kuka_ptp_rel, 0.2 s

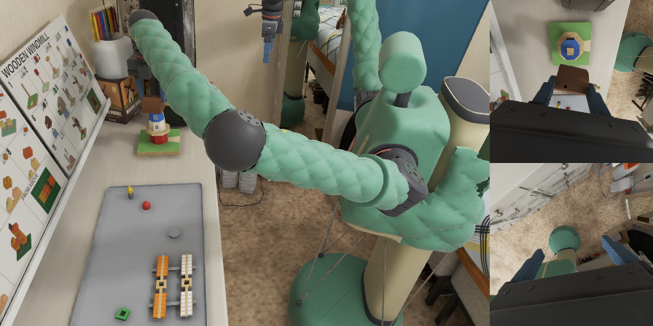R joints -12 133 47 124 -41 87 -125, 493 -228 1238, 0 0 -100, 0 -100 0, 110. L joints 123 30 -103 86 118 -97 -34, 809 105 1192, 0 0 -100, -100 -4 0, 56. Torso joints 525. Base. Camera 404 1045 1714, 9 -79 -61, -99 -15 5

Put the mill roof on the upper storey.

R: PTP_REL {A1 -0.01, A2 0.01, A3 0.00, A4 0.05, A5 -0.01, A6 -0.05, A7 0.04}
L: PTP_REL {A1 0.44, A2 -3.07, A3 -0.68, A4 -2.71, A5 1.16, A6 0.50, A7 7.56}
L: GRIP(47.2)
